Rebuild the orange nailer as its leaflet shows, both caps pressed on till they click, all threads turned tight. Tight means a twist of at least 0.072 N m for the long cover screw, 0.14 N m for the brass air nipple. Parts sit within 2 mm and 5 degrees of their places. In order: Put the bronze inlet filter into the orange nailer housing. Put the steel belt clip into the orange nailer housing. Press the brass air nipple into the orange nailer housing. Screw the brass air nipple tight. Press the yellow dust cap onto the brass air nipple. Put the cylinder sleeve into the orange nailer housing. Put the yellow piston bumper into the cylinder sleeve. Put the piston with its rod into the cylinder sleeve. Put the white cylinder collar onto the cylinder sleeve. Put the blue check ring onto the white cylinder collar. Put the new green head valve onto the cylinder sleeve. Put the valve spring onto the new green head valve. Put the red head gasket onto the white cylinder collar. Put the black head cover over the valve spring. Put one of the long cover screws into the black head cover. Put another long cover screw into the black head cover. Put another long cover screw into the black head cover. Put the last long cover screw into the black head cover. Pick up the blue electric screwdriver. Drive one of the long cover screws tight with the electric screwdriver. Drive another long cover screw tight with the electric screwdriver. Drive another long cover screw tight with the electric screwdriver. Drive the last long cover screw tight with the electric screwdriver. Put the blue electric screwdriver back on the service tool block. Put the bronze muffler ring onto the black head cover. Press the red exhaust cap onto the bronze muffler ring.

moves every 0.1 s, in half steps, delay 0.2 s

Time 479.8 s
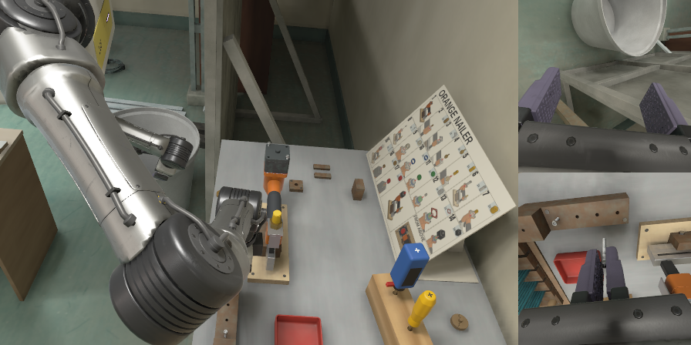C543 R502683380501600500493500600008e487593313 L443728506467572561527446580094e386658488

R522438586500482502500
R524438586500482500500e562478565
R524440588500482500500
R522440586500482500500
R522442588500482500500
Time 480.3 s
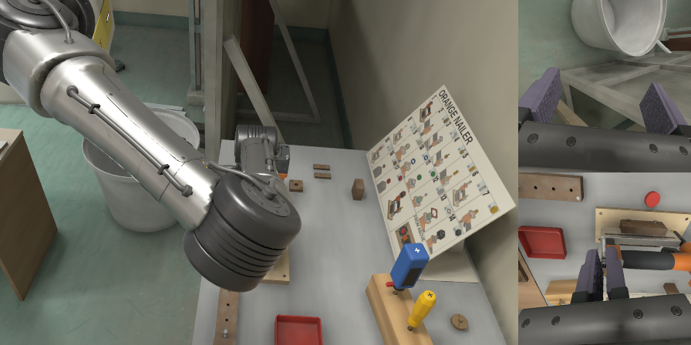C543 R508666404501600500477500597008e503590328 L443728506467572561527446580094e386658488

R524446590500484500500
R525452594500484500500
R523462598500482500500e541478592
R523474594500482500500
R518502566500488500500
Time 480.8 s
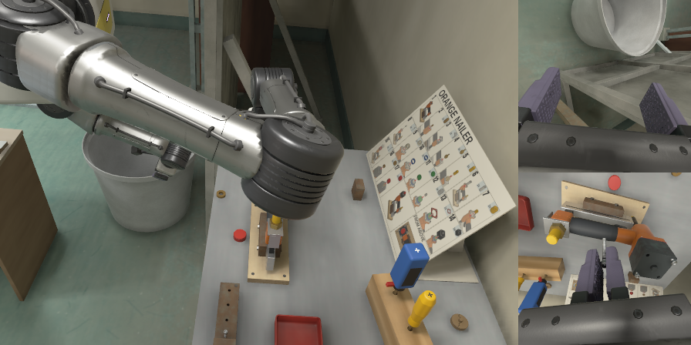C543 R515651428500600500461500592008e516584349 L443728506467572561527446580094e386658488

R510526537
R503526512502498500500
hold
hold
R500500500
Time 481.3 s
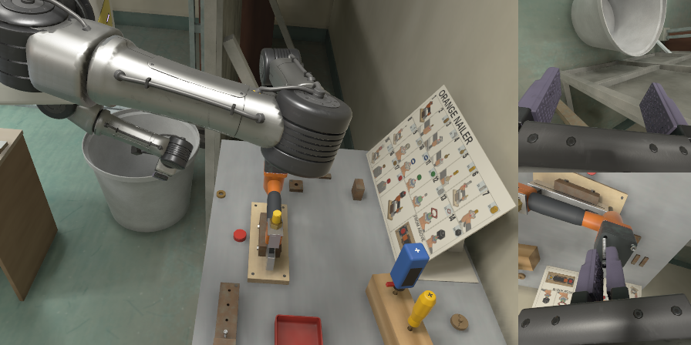C543 R518652444500600500453500588008e521585365 L443728506467572561527446580094e386659488

hold
hold
R500500502
R500500502502500500500
hold
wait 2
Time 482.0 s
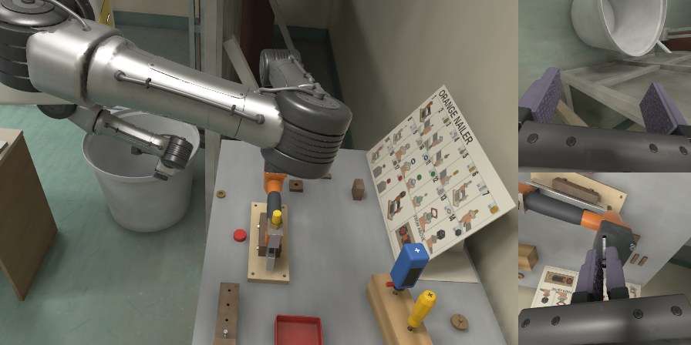C543 R518652444500600501453500588008e521585364 L443728506467572561527446580094e386659488

hold
R498502500
R498504498
R500506500
R500506500
R500506500
